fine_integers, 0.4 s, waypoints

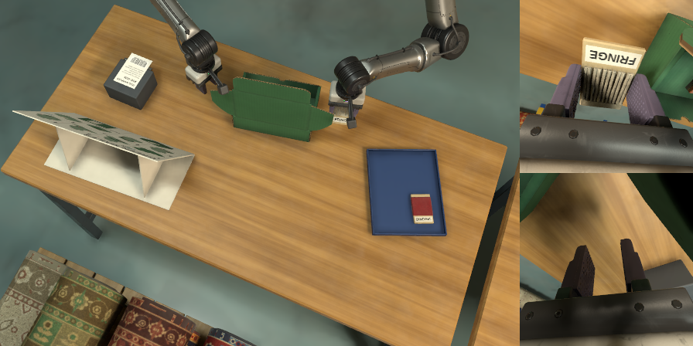R 485 -167 131, 0 0 -100, 96 -30 0, 33. L 386 232 123, 0 1 -100, 30 -95 -1, 55. Base. Camera 1174 362 1449, -35 -18 -92, -44 90 -1
48472,-16664,13126,25269,18624,-20,3346,38565,23217,12333,-30993,-4725,-50,5525,0,0,0

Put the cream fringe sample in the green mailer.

48488,-16684,13161,25269,18626,-13,3346,40312,9215,11240,-31168,-3664,-29,4927,0,1,0
